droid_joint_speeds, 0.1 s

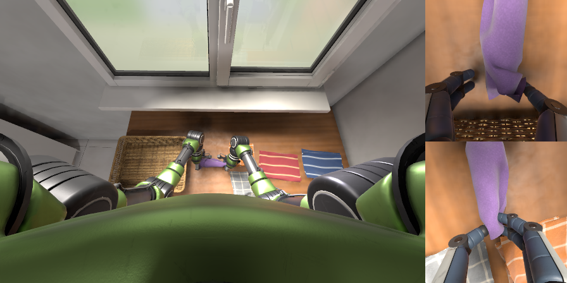R joints -16 -7 78 25 -104 19, 316 -84 35, 4 20 -98, 99 -16 1, 0, tips 0 -7 144, 12 8 146, -12 7 145. L joints -22 1 69 12 -105 10, 341 77 24, 3 -10 -99, -98 17 -4, 74, tips 0 46 146, 12 -45 147, -12 -45 147. Torso joints 786. Base. Head 0 69. Camera 88 0 1016, 36 0 -93, 0 -100 0

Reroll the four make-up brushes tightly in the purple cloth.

[0.07, 0.00, -0.02, 0.04, -0.01, -0.12, 1.00, 0.000, 0.000, 0.000, 0.000, 0.000, 0.000, 0.000, 0.000, 0.000, -0.01, 0.07, -0.11, 0.08, -0.04, -0.02, 0.41, 0.000, 0.000, 0.000, 0.000, 0.000, 0.000, 0.000, 0.000, 0.000, 0.000, 0.000, 0.000, 0.00, 0.00, 0.00]
